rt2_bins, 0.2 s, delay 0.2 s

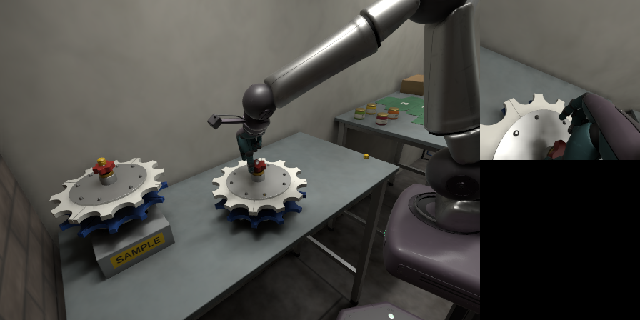R 534 112 1009, 0 0 -100, 78 -63 0, 43, tips 14 5 124, 15 83 125, 6 44 74, -10 41 66, -22 39 60. Base. Camera 128 619 1374, 57 -67 -48, -79 -61 -8

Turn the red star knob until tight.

0 122 115 128 128 127 141 160 128 130 128 128 128 128 128 128 128 128 128 128 128 128 128 128 128 128
